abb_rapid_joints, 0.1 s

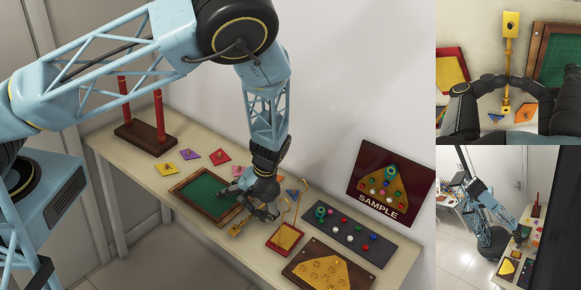R joints 78 58 28 110 134 -26 101, 419 -469 785, 5 9 -99, 48 87 10, 0, tips 0 -14 158, 30 115 165, 0 9 160, -30 114 165. Torso joints 585. Camera -355 -544 1635, 77 19 -61, 25 -97 1
MoveAbsJ [77.8,58.0,28.2,109.9,133.6,-26.1,101.4], vmax, fine, tool0;
g_MoveTo 0.0;
Set_thumb [0.0,-14.2,158.3];
Set_index [30.3,115.0,165.0];
Set_middle [0.0,8.8,160.1];
Set_ring [-30.3,114.2,165.0];
Set_torso [584.9];

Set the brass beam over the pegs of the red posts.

MoveAbsJ [78.3,57.3,28.8,110.1,134.0,-26.8,101.1], vmax, fine, tool0;
Set_thumb [0.0,-7.8,154.3];
Set_index [30.3,114.7,165.4];
Set_middle [0.0,-0.3,155.1];
Set_ring [-30.3,113.1,165.6];
